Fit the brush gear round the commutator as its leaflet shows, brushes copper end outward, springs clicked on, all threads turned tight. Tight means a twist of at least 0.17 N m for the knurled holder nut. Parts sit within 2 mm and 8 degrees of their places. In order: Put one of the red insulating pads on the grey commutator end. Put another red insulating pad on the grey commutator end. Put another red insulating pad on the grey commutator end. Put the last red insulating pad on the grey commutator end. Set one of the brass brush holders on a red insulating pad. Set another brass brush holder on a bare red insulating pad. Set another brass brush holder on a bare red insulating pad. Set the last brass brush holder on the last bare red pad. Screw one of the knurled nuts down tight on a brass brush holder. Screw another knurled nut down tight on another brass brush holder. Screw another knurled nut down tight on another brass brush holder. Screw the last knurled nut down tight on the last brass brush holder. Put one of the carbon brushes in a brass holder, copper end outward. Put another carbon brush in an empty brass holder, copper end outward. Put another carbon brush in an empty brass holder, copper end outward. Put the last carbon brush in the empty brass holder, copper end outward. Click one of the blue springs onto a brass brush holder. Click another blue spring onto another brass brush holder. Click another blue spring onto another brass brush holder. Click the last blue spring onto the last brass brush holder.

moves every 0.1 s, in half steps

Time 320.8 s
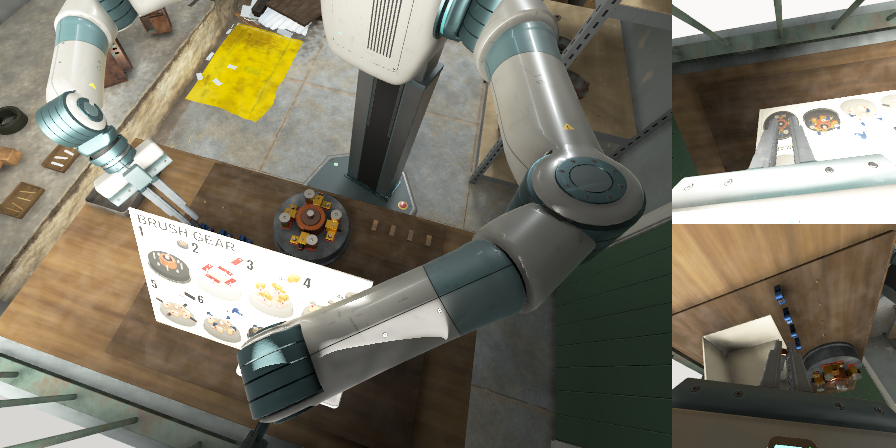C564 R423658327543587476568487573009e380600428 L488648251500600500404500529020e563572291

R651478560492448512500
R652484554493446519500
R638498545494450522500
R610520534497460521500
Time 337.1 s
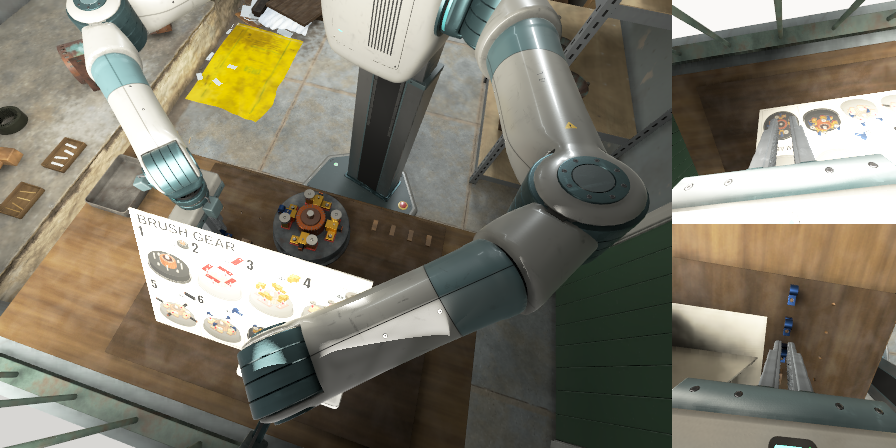C564 R433677328500600500529500596011e394595403 L488648251500600500404500529020e563571291

R501458503
R502436505498496499500
R511422510500488500500
R541420526500458500500
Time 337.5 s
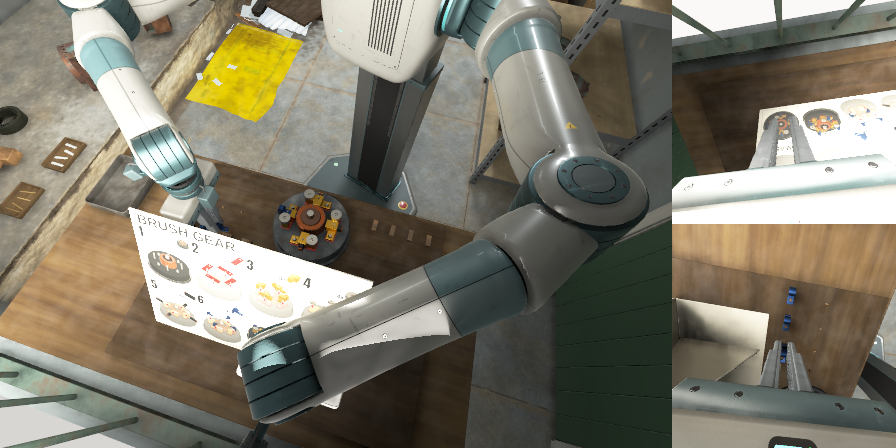C564 R433667329500600499525501597011e393591403 L488648251500600500404500529020e563571291

R576422541500424500500
R606424543502398501500
R621424526502384501500
R625430490502386501500
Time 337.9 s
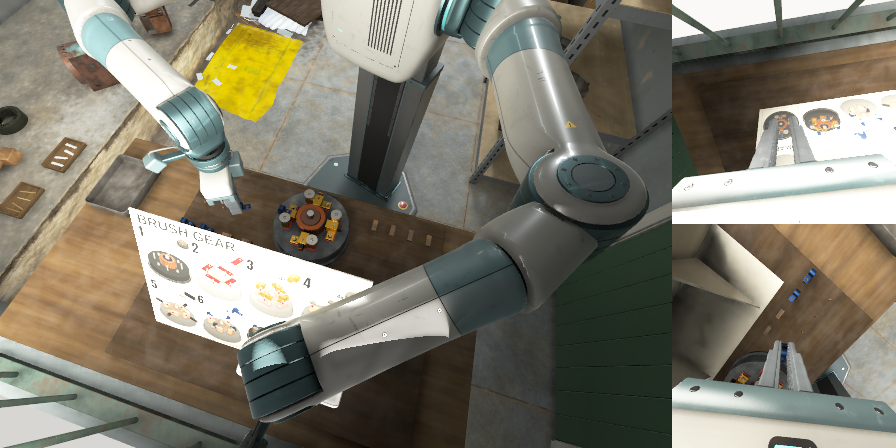C564 R450654334499600499469501595011e395583400 L488648251500600500404500529020e563571291

R625442454503390499500
R621462425503400499500
R616480412500404500500
R613498415498410499500
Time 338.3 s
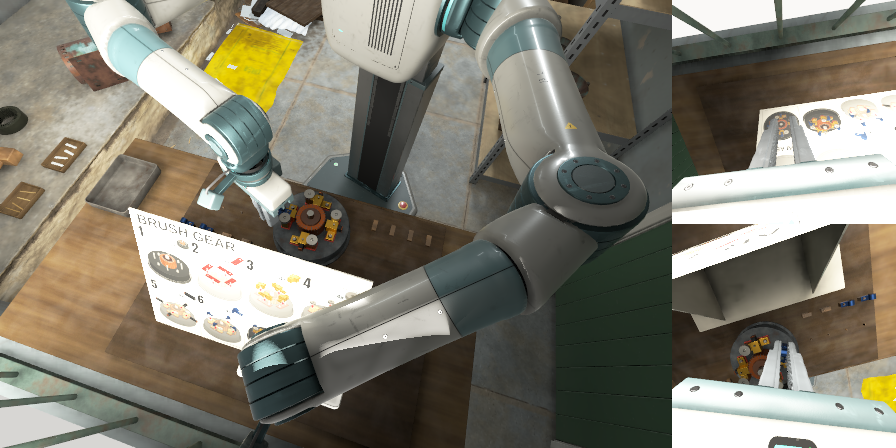C564 R468648324500600501426499567011e410580385 L488648251500600500404500529020e563571291

R602512427497416501500
R575532452498436499500
R544548473497460501500
R519550489
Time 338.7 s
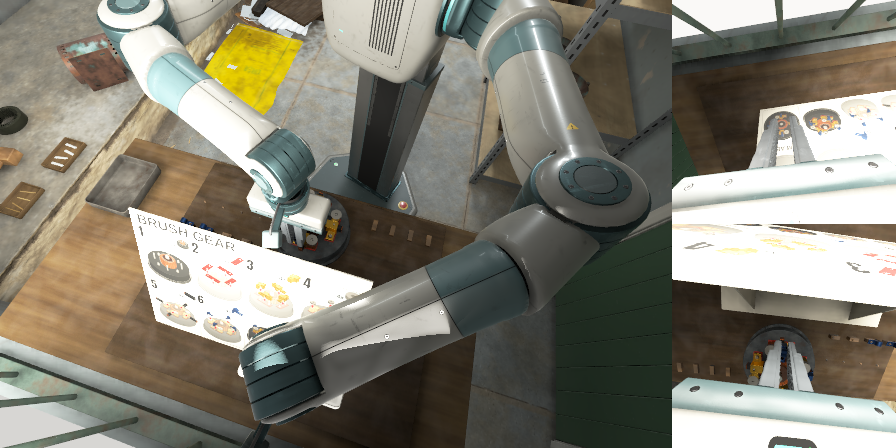C564 R483654313499600500405499531011e424582375 L488648251500600500404500529020e563571291

R505542498
R501526503498498499500
hold
hold
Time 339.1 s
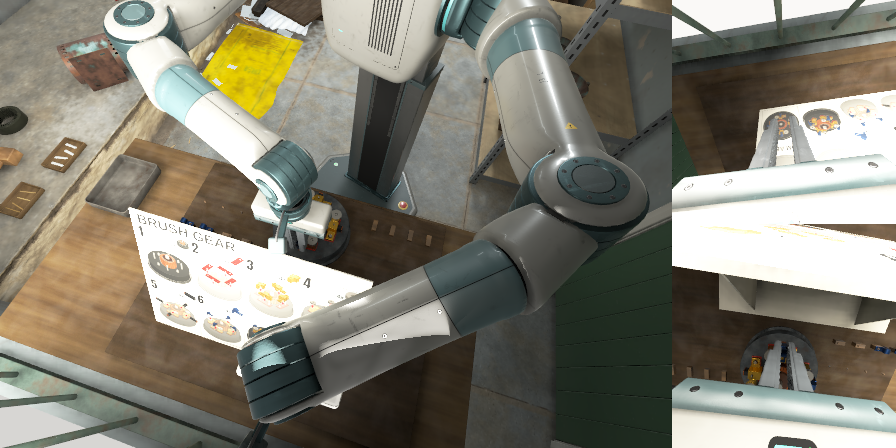C564 R483658313499600500404500529011e425586375 L488648251500600500404500529020e563571291

hold
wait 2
R498500504
R498504504
R498508504
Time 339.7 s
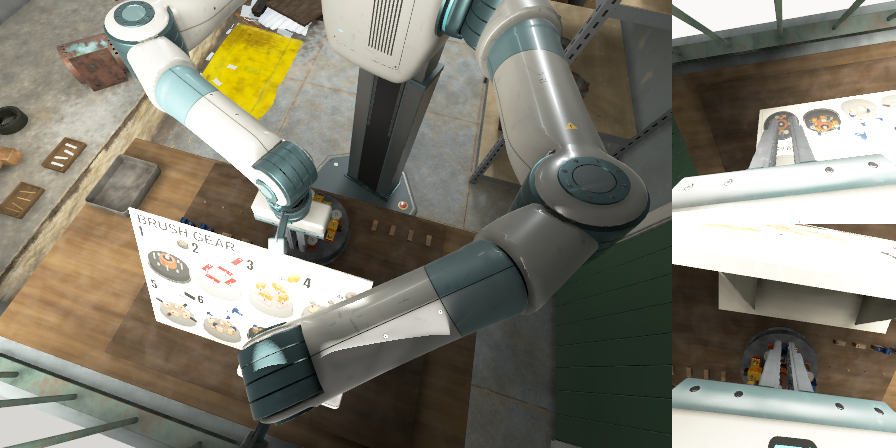C564 R483659313500600500404500529011e424586375 L488648251500600500404500529020e563571291

R498512504
R499512502
R499514502
R500514504
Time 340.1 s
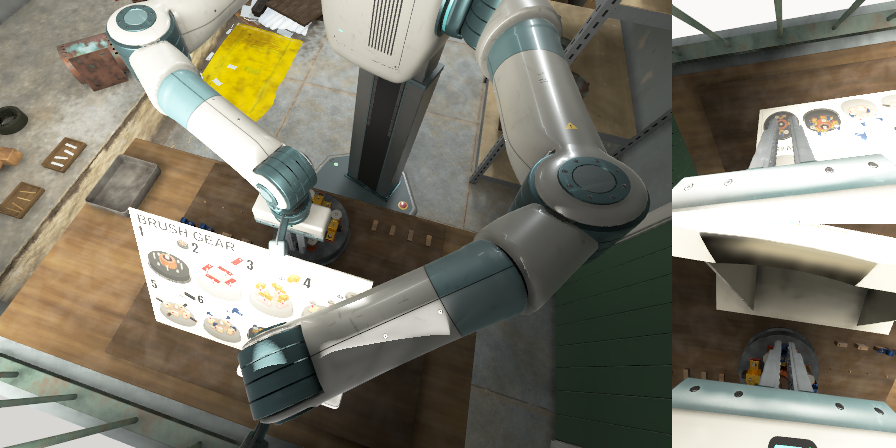C564 R483661313500600500404500529011e425588375 L488648251500600500404500529020e563571291

R500514504
R500516504
R499518506
R499520506
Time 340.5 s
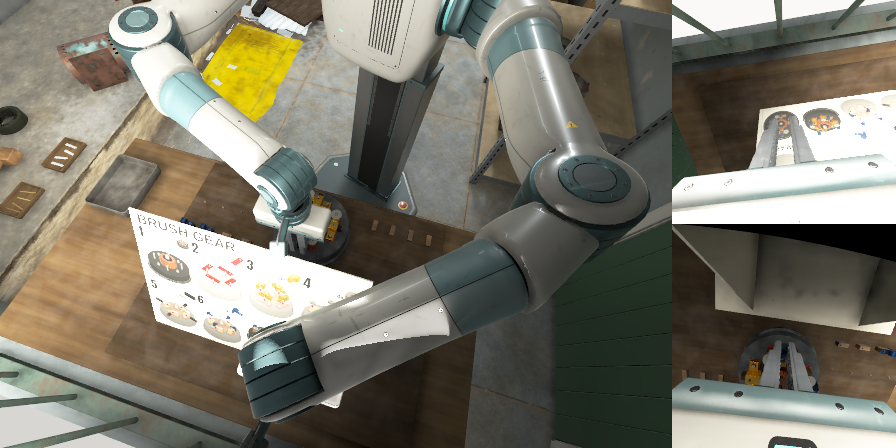C564 R483662313500600500404500529011e425588375 L488648251500600500404500529020e563571291

hold
R499520506
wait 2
R498510504
R498502504
R498496504
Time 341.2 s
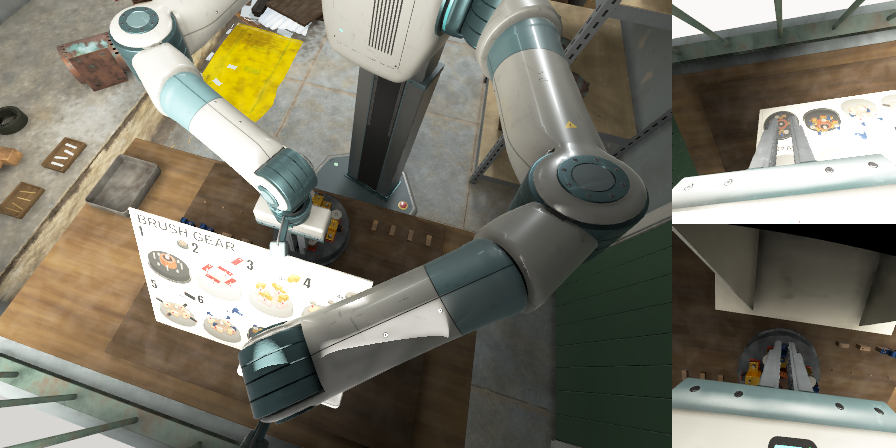C564 R483663313500600499404500529011e425589375 L488648251500600500404500529020e563571291

R498492504
hold
hold
R498492504500500500510
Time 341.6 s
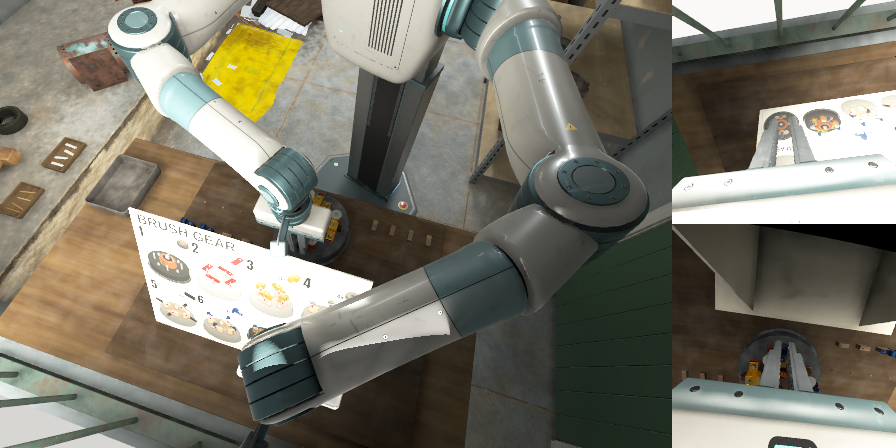C564 R483663313500600499404500529011e424588375 L488648251500600500404500529020e563571291

R498492504500500500509
R498492504
R499478502
R495462506502504501500
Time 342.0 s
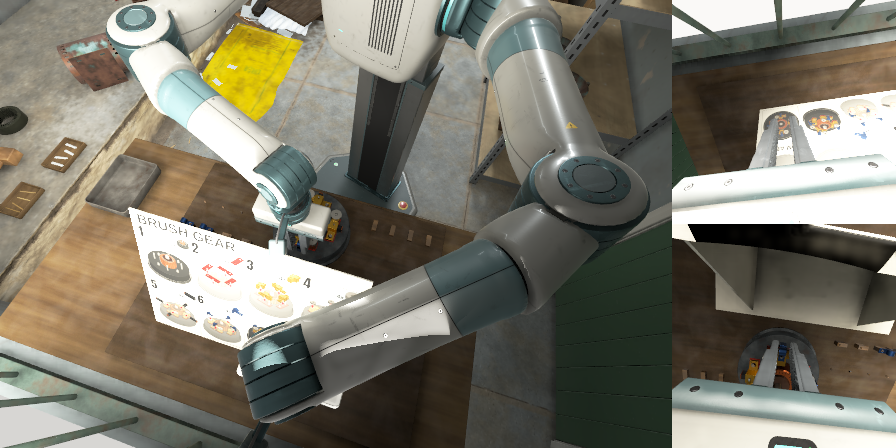C564 R482661313500600499404500529020e424587375 L488648251500600500404500529020e563571291

R470454530500524500500
R438458559501550498500
R402474582501574498500
R380492591501586498500e389492586
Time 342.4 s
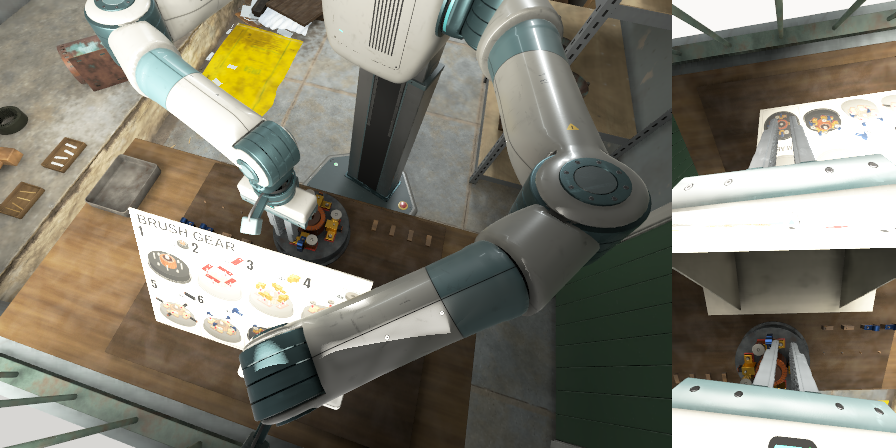C564 R474654320500600499414500550020e415583381 L488648251500600500404500529020e563571291

R368514585500592500500
R363530571500596500500
R361546552501596498500
R358554536501596498500
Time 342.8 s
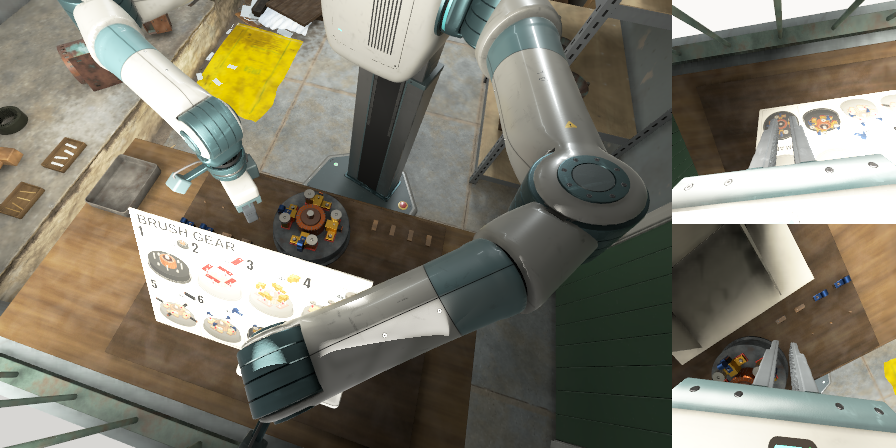C564 R452658332500600499452501588020e397585397 L488648251500600500404500529020e563571291

R362554519503594499500
R370550506502590501500
R390540498500582500500
R408530493499570502500
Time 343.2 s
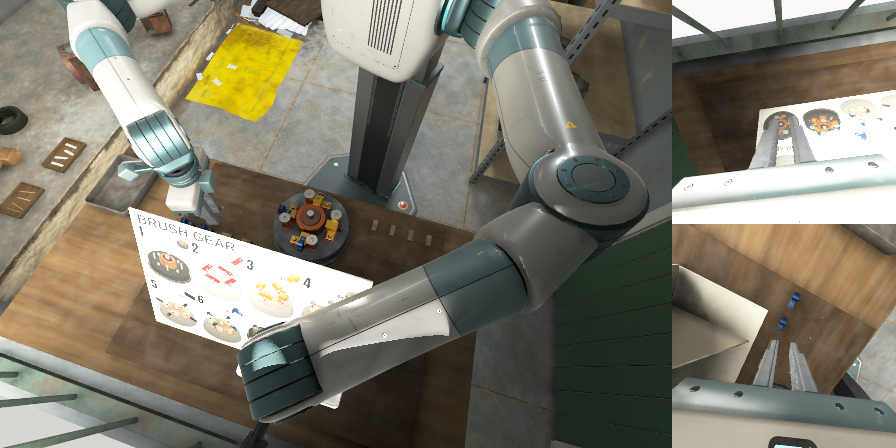C564 R430667333501600500503500600020e390590408 L488648251500600500404500529020e563571291

R432520494499554502500
R453510495499538502500
R474504498
hold
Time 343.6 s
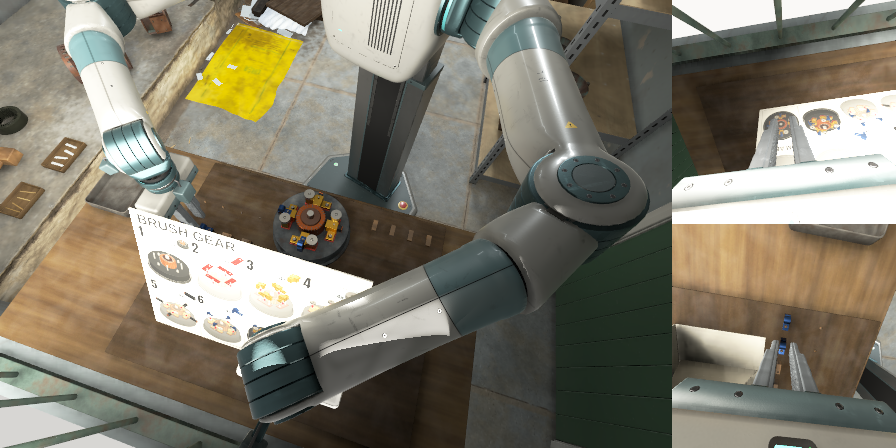C564 R421670332500600500528500596020e388592411 L488648251500600500404500529020e563571291

hold
hold
hold
R502516501500500500504
R502534501500498500500
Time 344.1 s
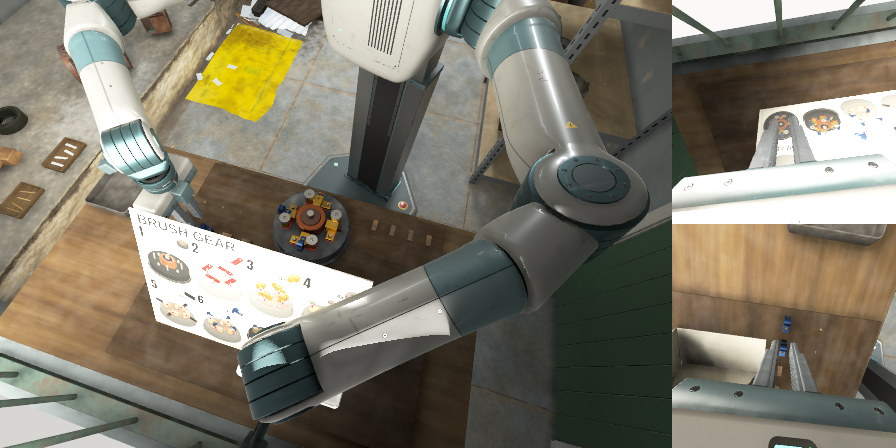C564 R420670332500600500530500595020e388592411 L488648251500600500404500529020e563571291

R504542502
R501536503
R501520503
hold
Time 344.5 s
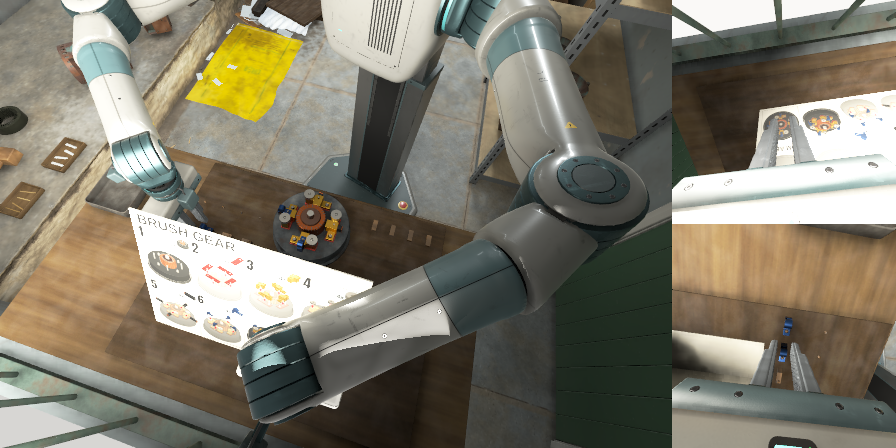C564 R420677332500600500529500596024e389596410 L488648251500600500404500529020e563571291

hold
hold
R499498502500500500476
hold
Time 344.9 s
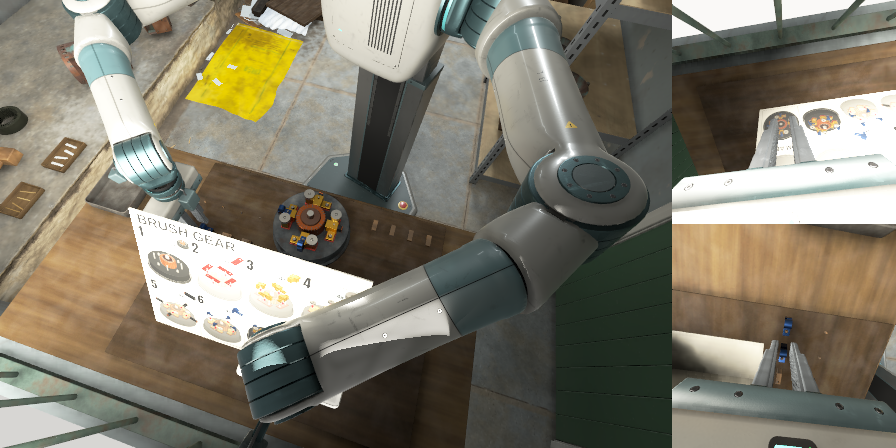C564 R420677332500600500529500596011e389596410 L488648251500600500404500529020e563571291

hold
R502498501
R502496501
R502480501
R501458503
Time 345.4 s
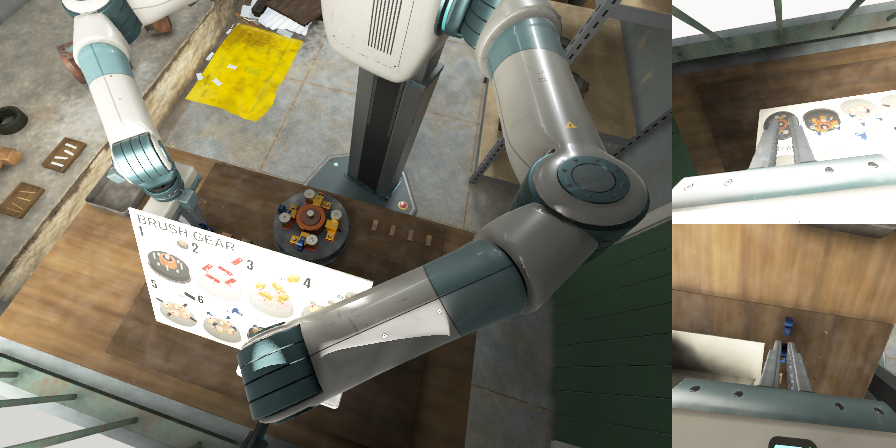C564 R420676332500600500529500596011e389596410 L488648251500600500404500529020e563571291

R505434504500504500500
R515422510500510500500
R552426525500532500500
R591440542500556500500
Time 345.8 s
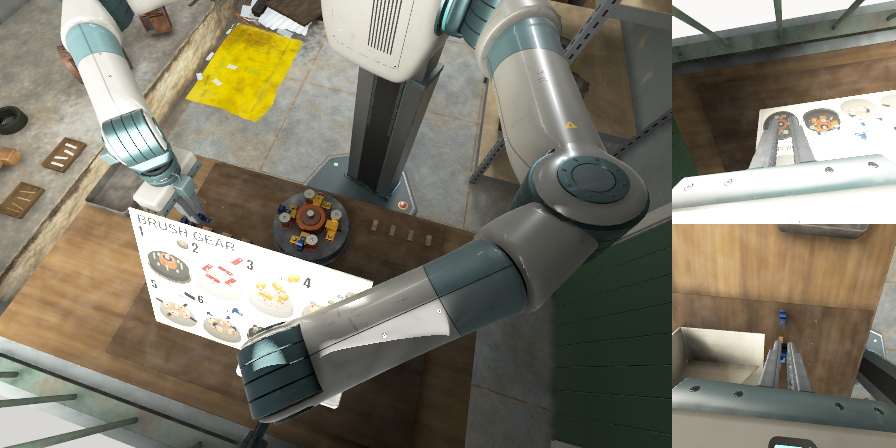C564 R425664334500600500539500592011e388590411 L488648251500600500404500529020e563571291

R621448552500578500500
R635452557501586498500
R639450557501590498500
R642448556501592498500e532476453
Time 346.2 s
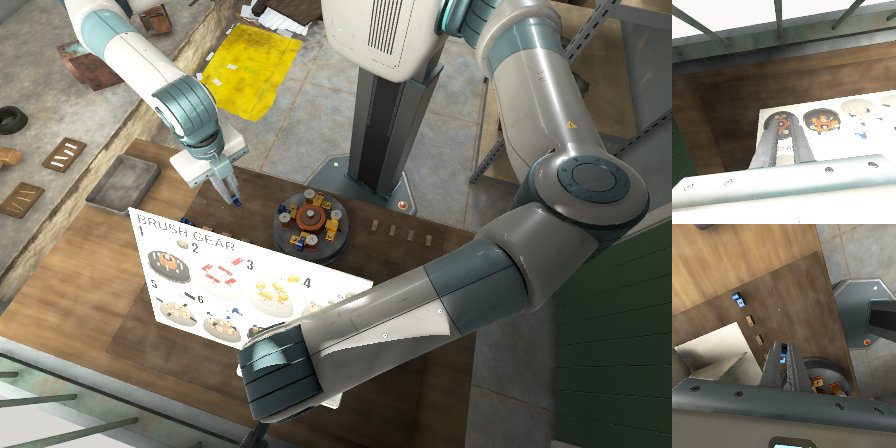C564 R446656343500600499578501563011e390587408 L488648251500600500404500529020e563571291

R645448546501592498500e544470437
R650454535501592498500
R652470525501590498500
R653486519501588498500
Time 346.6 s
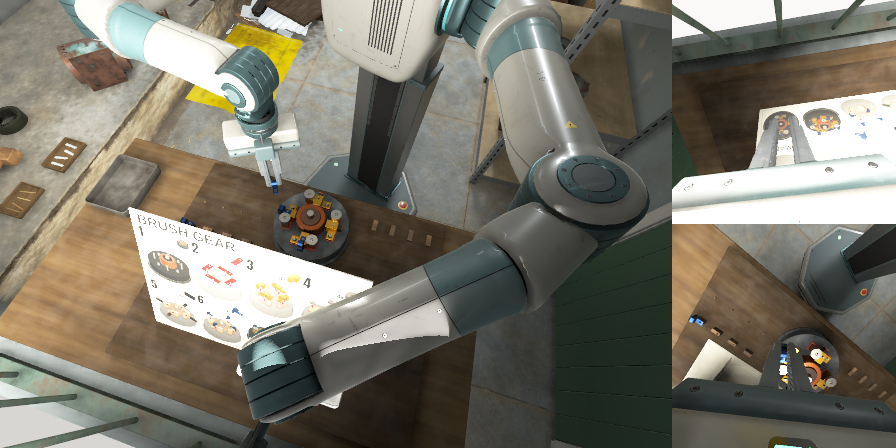C564 R471649348499600499599501515011e398582396 L488648251500600500404500529020e563571291

R647498518501582498500
R633508518501574498500
R600526518499556497500
R565544514498536499500
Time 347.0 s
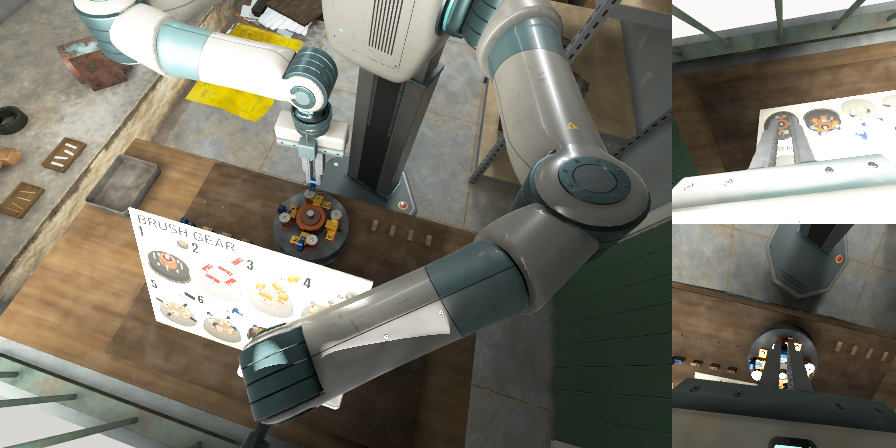C564 R492652350500600500597500475011e413583383 L488648251500600500404500529020e563571291

R531548509
R511540505
R501524503
hold
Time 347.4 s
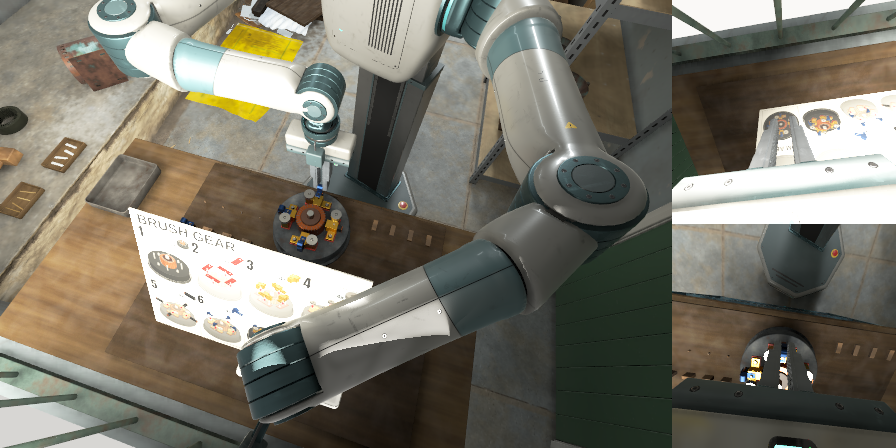C564 R494658351500600500596500471011e416588381 L488648251500600500404500529020e563571291

hold
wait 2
R499500502
R499504502
R499508502
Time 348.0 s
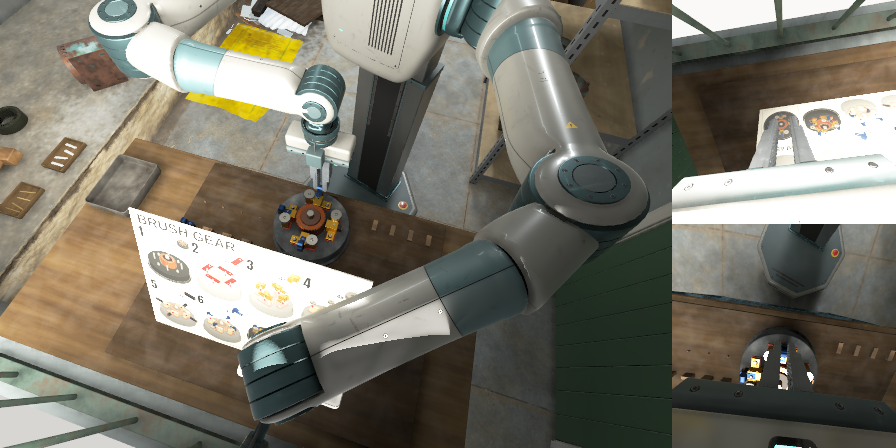C564 R494659351500600499596500471011e415588381 L488648251500600500404500529020e563571291

R501512503
R501512503
R501512503
R499514502
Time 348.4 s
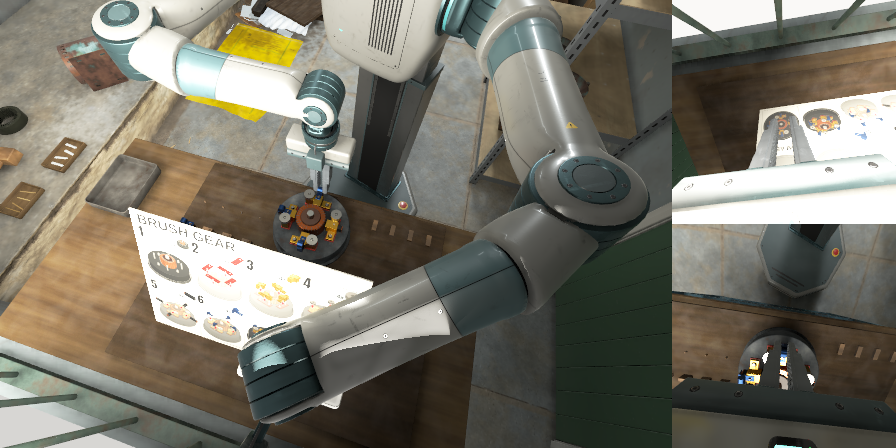C564 R495661351500600499596500471011e416590381 L488648251500600500404500529020e563571291

R499516502
R498518499
R498520499
R498522499
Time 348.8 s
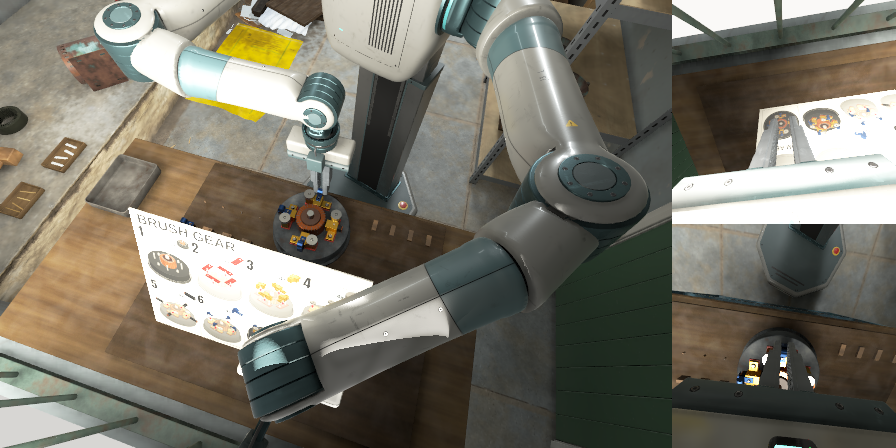C564 R495662351500600499596500471011e416591381 L488648251500600500404500529020e563571291

hold
R499520497503500499500
hold
hold
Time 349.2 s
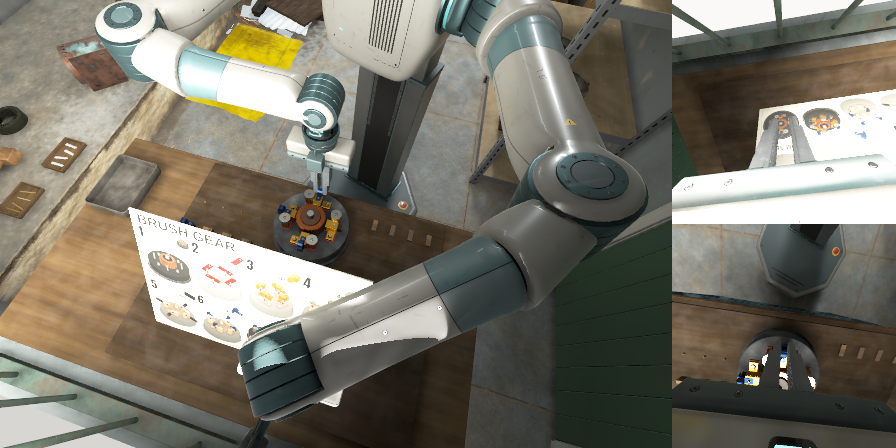C564 R495663351500600500596500471011e416591381 L488648251500600500404500529020e563571291

hold
R500512500
R499504502
R499498502
R499494502
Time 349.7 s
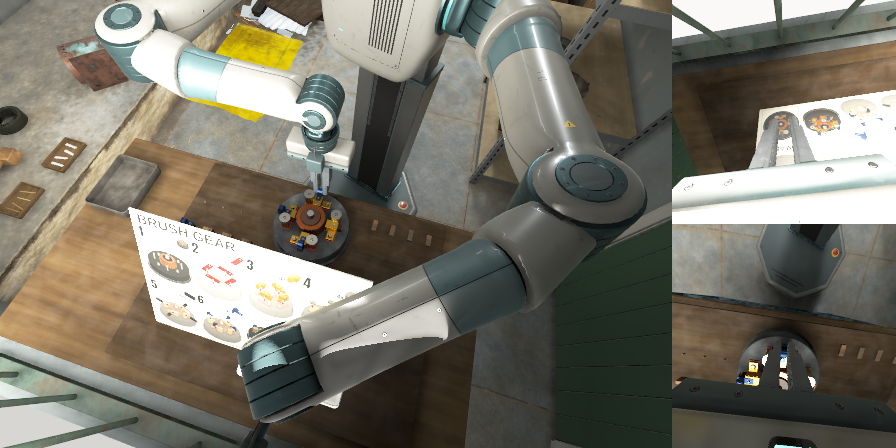C564 R495663351500600500596500471011e416591381 L488648251500600500404500529020e563571291

R499492502
hold
hold
hold
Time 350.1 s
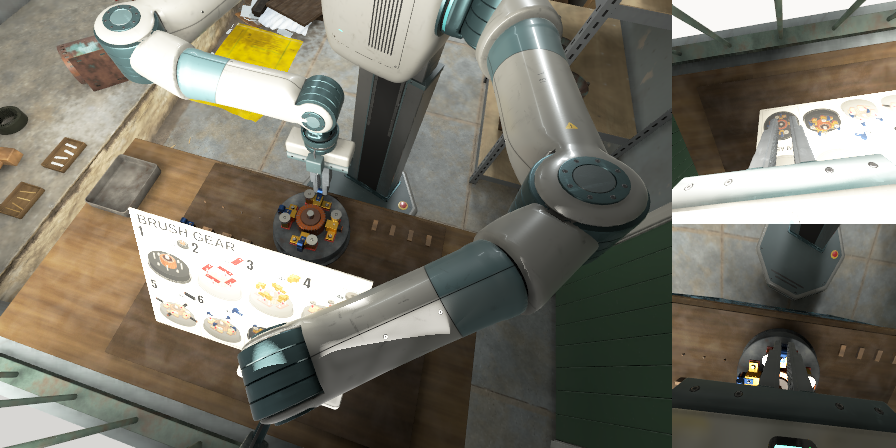C564 R495662351501600501596500471011e416591381 L488648251500600500404500529020e563571291

hold
R499492502497500501510
R499492502497500501509
hold
R501500503
